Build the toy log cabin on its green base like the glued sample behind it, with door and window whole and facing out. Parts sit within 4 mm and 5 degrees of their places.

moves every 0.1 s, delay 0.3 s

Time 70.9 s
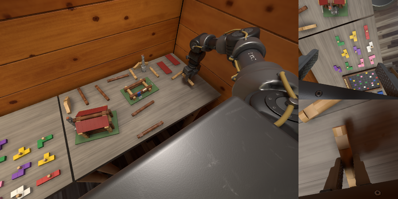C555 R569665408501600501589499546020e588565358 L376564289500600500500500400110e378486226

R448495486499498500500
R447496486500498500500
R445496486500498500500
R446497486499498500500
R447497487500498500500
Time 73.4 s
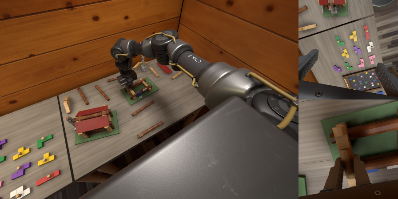C555 R467661382500600500582500558020e517568357 L376563289500600500500500400110e378486226

R501505500
R500504500
R500504500
R500504500
hold
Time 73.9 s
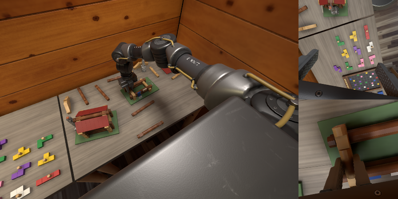C555 R467665383500600501582500558020e516571356 L376563289500600500500500400110e378486226

hold
R501498500
R501493500
R500488500
R500486500
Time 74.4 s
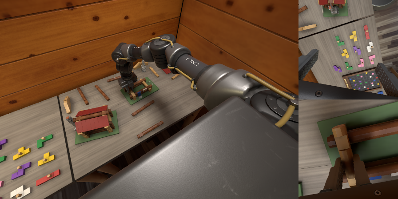C555 R467665383500600501582499558020e515571356 L376563289500600500500500400110e378486226

R500487500
R500491500
hold
R500499500
hold
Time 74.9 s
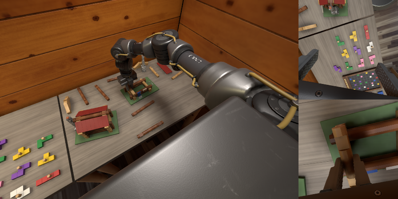C555 R467659383500600501582499558020e517568357 L376563289500600500500500400110e378486226

hold
R500509499
R499518499499500500500
R499517499
R500510500
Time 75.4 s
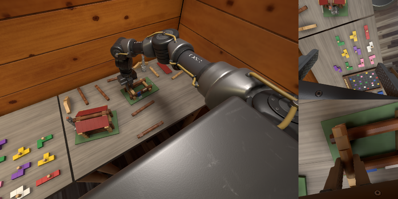C555 R467659383500600501582500558020e517567357 L376563289500600500500500400110e378486226

R500506500
R500504500
R500504500
R500504500
hold
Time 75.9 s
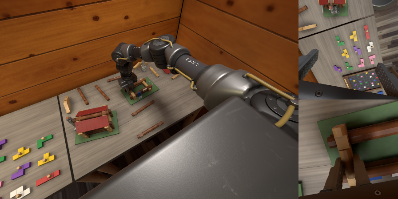C555 R467665382500600499582500558020e515571355 L376563289500600500500500400110e378486226

hold
R501504500500500500516
hold
hold
hold
R500495500
